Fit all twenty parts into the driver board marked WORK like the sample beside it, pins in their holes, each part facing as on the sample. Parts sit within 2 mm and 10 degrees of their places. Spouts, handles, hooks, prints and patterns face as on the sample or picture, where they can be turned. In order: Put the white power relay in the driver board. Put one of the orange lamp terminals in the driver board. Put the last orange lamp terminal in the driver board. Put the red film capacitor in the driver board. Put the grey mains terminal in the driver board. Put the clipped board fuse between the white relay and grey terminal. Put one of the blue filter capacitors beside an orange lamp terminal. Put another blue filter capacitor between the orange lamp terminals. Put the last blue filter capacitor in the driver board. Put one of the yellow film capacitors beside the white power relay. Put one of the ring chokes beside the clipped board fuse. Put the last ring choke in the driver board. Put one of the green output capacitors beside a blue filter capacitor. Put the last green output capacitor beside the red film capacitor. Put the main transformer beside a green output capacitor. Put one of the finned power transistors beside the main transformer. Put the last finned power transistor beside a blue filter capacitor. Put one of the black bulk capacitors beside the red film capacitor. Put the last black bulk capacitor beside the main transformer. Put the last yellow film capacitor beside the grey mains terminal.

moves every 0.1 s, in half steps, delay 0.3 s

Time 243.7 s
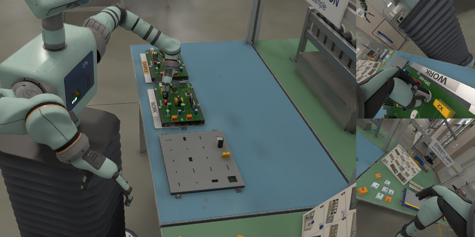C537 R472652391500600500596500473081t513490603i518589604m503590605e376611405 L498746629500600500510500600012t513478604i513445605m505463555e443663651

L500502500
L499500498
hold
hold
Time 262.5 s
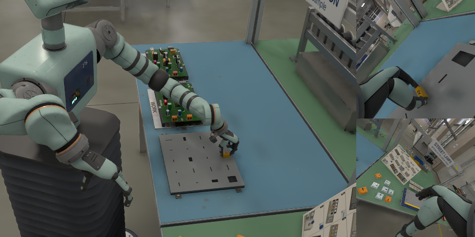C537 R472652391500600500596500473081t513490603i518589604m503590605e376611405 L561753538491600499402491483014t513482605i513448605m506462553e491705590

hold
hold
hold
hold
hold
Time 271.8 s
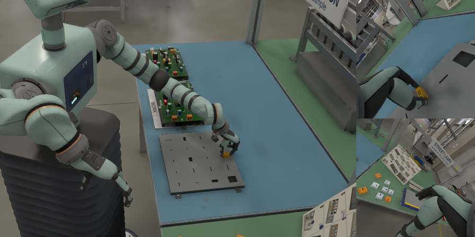C537 R472653391500600500596500473081t513490603i518589604m503590605e376611405 L561753538488599499402488483015t513483605i513450605m506462553e492705590

hold
Li502522489
hold
hold
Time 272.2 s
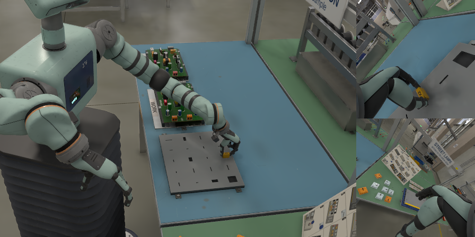C537 R472653391500600500596500473081t513490603i518589604m503590605e376611405 L561753538488599499402488483015t512484605i514451604m506462553e492704589

hold
L505488504
hold
hold
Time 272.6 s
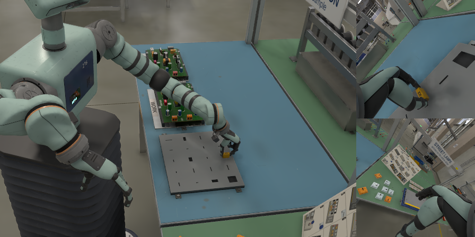C537 R472653391500600500596500473081t513490603i518589604m503590605e376611405 L561753538488599499402488483015t512484605i515451604m506462553e492704589

hold
hold
hold
hold
hold
hold
hold
hold
hold
Lt505464487
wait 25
Lt506464486i503521489
hold
hold
Li504520490
hold
hold
hold
hold
hold
hold
hold
hold
hold
hold
hold
hold
Lt505464487
hold
hold
hold
hold
hold
hold
hold
hold
hold
hold
hold
hold
hold
hold
hold
hold
hold
Lt504464486
hold
hold
hold
hold
hold
hold
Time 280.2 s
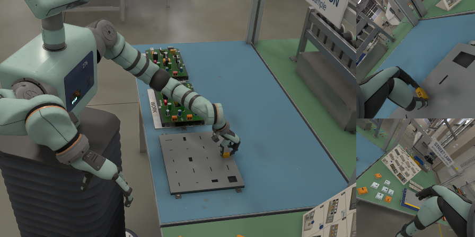C537 R472653391500600500596500473081t513490603i518589604m503590605e376611405 L561753538488599499402488483015t512484605i514451604m506462553e492704589

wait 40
L506488505498500501500
hold
hold
hold
hold
hold
hold
hold
hold
Lt503464486i503519491
hold
hold
hold
hold
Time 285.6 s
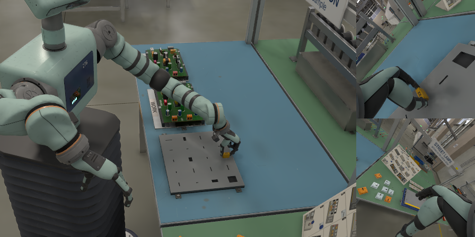C537 R472653391500600500596500473081t513490603i518589604m503590605e376611405 L561753538487599498402487483015t512484605i514451604m506462553e492704590

hold
L505488504500500500500
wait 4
Lt504464486
hold
hold
L507488502
hold
hold
hold
L508488504
L508486504
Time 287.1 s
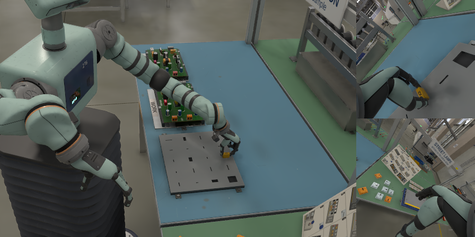C537 R472653391500600500596500473081t513490603i518589604m503590605e376611405 L561753538487599498402487483015t513484605i516451605m506462553e492704589

L510486503
hold
L511486504t503464487i501523488
hold
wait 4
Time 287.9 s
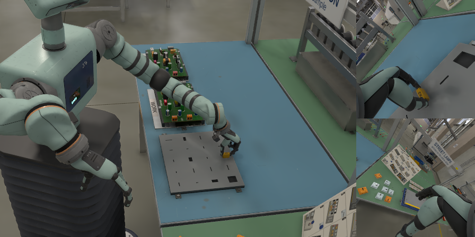C537 R472653391500600500596500473081t513490603i518589604m503590605e376611405 L562753538487599498402487483016t513485605i515452604m506462553e493704589

hold
hold
hold
hold
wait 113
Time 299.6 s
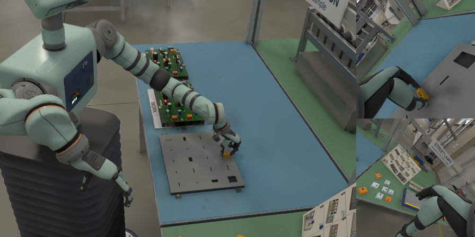C537 R472653391500600500596500473081t513490603i518589604m503590605e376611405 L562753538487599498402487483016t513486605i515452604m506462553e493704589

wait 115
L508484504t505456481i505527483
Lt505455480i505528482
Lt505454479i505529481
hold
hold
L509482506
hold
hold
hold
hold
hold
L509482506
hold
L509480506
hold
hold
hold
hold
hold
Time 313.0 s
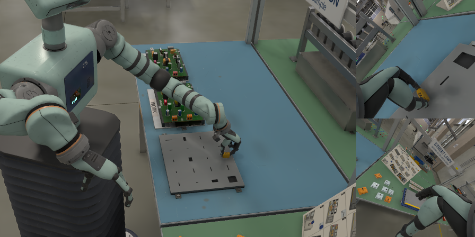C537 R472653391500600500596500473081t513490603i518589604m503590605e376611405 L562753538487599498402487483015t512486605i514453604m506462553e493704589

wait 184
L509482506498500501500
L509482506500500503500
L509484506501500504500
L511484504499500506500
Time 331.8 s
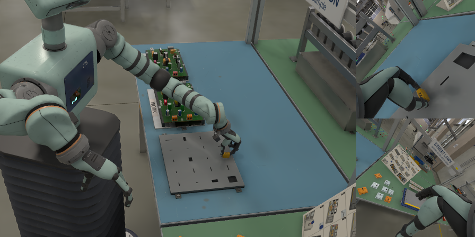C537 R472653391500600500596500473081t513490603i518589604m503590605e376611405 L562753538487599498402487483015t512486605i514453604m506462553e493704589

L511484504498500504500
L509484506498500504500
L509484506498500504500
L511484504499500506500
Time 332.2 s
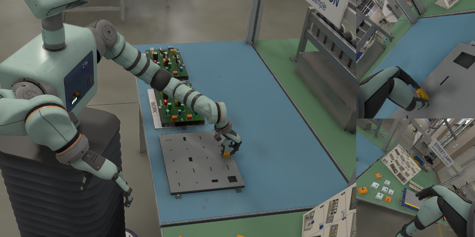C537 R472653391500600500596500473081t513490603i518589604m503590605e376611405 L562753538484599498403484483016t512486605i514453604m506462553e493704588

L511484504499500506500
L509486506498500504500
hold
L509484506500498503500
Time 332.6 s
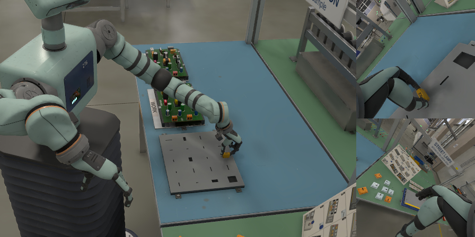C537 R472653391500600500596500473081t513490603i518589604m503590605e376611405 L562753538481598497403481483016t512486605i514453604m506462553e494703588

hold
hold
hold
hold
